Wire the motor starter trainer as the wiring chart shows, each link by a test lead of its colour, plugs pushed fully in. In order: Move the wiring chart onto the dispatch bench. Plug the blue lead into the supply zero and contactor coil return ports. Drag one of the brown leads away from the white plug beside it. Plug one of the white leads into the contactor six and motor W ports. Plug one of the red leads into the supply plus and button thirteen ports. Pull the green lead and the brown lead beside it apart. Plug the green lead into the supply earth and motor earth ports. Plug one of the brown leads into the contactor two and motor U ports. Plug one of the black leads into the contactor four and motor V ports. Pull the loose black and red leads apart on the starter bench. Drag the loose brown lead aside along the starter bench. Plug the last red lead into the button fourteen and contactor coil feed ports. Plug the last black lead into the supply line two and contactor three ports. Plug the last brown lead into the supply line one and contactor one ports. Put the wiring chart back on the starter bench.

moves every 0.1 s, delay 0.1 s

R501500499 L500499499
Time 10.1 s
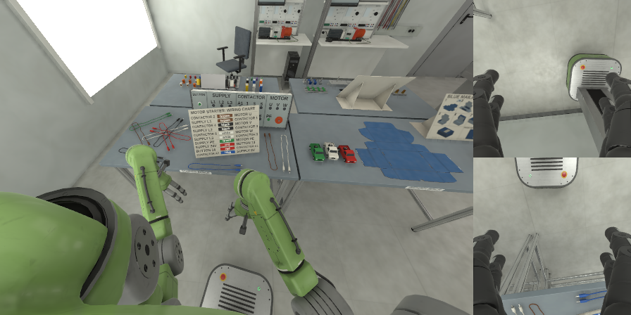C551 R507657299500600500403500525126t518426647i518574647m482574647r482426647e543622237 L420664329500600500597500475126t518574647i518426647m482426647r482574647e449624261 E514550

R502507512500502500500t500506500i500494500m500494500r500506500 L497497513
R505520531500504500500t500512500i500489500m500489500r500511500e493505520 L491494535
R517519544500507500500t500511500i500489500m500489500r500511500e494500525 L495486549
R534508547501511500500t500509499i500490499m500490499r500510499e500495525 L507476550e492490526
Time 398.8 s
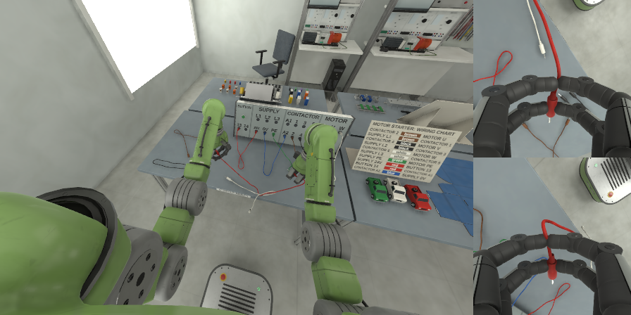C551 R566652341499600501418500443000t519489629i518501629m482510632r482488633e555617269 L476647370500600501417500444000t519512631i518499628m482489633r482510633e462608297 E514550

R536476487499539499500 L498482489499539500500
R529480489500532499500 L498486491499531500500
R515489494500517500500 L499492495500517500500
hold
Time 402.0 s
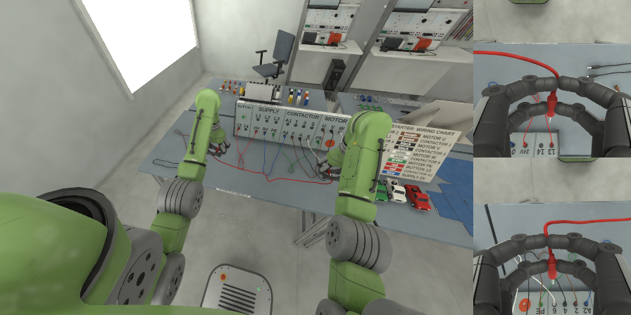C551 R589636334500600500403500525000t519489629i518501629m482510632r482488633e563602267 L475636364500600500404500527000t519512631i518499628m482489633r482510633e460602293 E514550

hold
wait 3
B502500500
B503501500
B504501500
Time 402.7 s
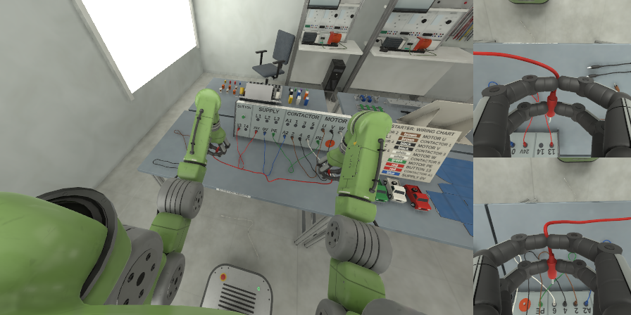C551 R589636334500600500403500525000t519489629i518501629m482510633r482488633e563602267 L475636364500600500404500527000t519512631i518499629m482489633r482510633e460602293 E514550

B505501500
L499499499 B507501500
B508501500
Li500512492 B508501500
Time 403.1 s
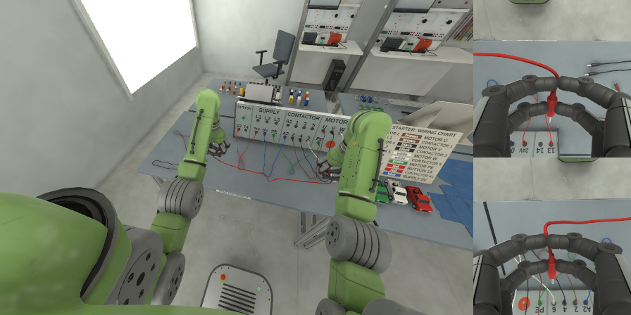C551 R589636334500600500403500525000t519489629i518501629m482510633r482488633e563602266 L475636364500600500404500527000t518512631i518499629m482489633r482510633e460602293 E514550

B509501500
B510502500
B510502500
B510502500
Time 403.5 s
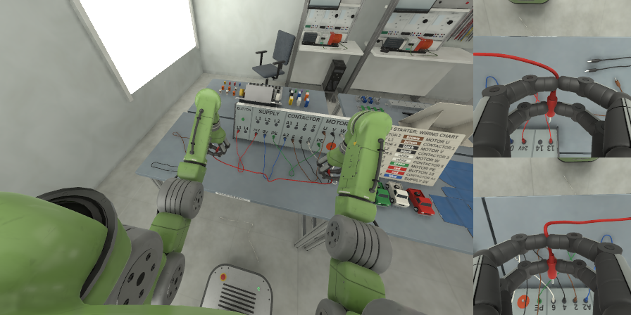C551 R588636334500600500403500525000t519489629i518501629m482510633r482488633e563602266 L475636364500600500404500527000t518512631i518499629m482489633r482510633e460602293 E514550

Lt500490494 B511501501
B511502501
B511502500
B510502500
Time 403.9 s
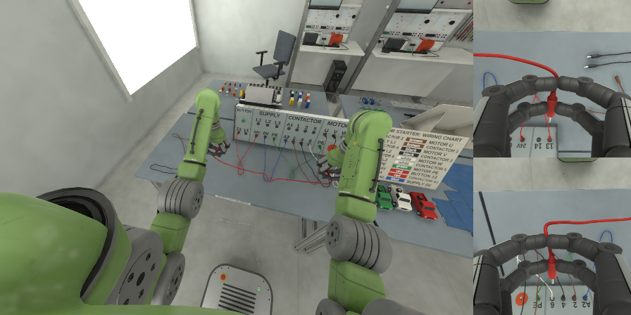C551 R588636334500600500403500525000t519489629i518501629m482510633r482488633e563602266 L475636364500600500404500527000t518512631i518499629m482489633r482510633e460602293 E514550

Lt500490493 B510501500
B510501500
B510502500
B509502500
